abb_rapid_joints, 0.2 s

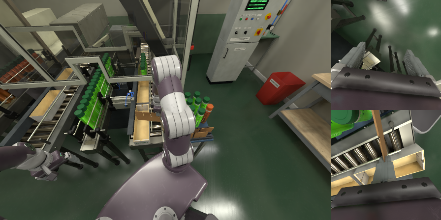R joints 30 16 28 108 6 28 -74, 362 -348 259, 3 4 -100, -63 78 1, 2. L joints 4 16 18 109 0 37 -4, 412 213 309, 0 0 -100, 0 100 0, 94. Torso joints 843. Base. Head -45 52. Camera -4 -54 907, 43 -43 -79, -71 -71 0
T_ROB_R: MoveAbsJ [29.6,16.1,27.7,108.0,6.0,27.7,-73.7], vmax, fine, tool0;
T_ROB_R: g_MoveTo 1.9;
T_ROB_L: MoveAbsJ [4.1,15.7,17.8,109.2,-0.1,37.3,-4.0], vmax, fine, tool0;
T_ROB_L: g_MoveTo 94.0;
Set_torso [843.2];
Set_base [0.0,0.0,0.0];
Set_head [-45.0,52.0];

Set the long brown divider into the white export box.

T_ROB_R: MoveAbsJ [21.7,20.1,25.8,103.1,5.8,29.7,-62.9], vmax, fine, tool0;
T_ROB_R: g_MoveTo 0.0;
T_ROB_L: MoveAbsJ [4.1,15.7,17.8,109.2,0.0,37.3,-4.1], vmax, fine, tool0;
Set_base [0.1,0.1,0.0];
